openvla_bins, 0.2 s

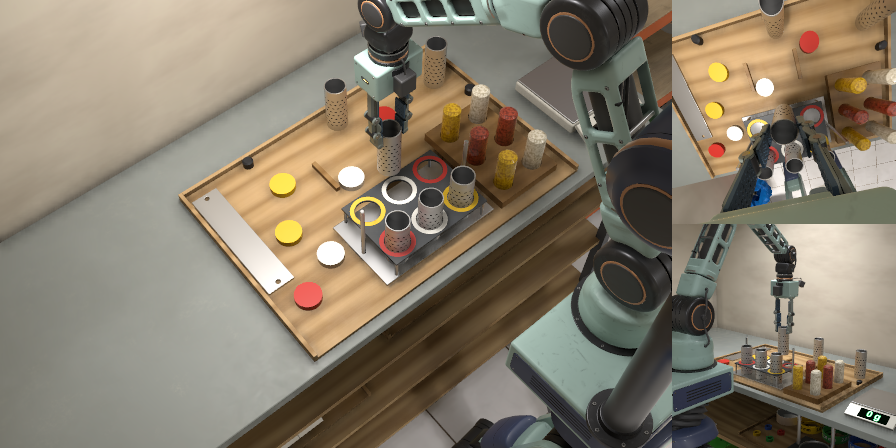R 92 -165 1422, 6 56 83, 79 -53 30, 43. Base. Camera 1286, -5 -56 -83

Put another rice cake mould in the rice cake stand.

112 156 111 128 128 128 64 128 128 128
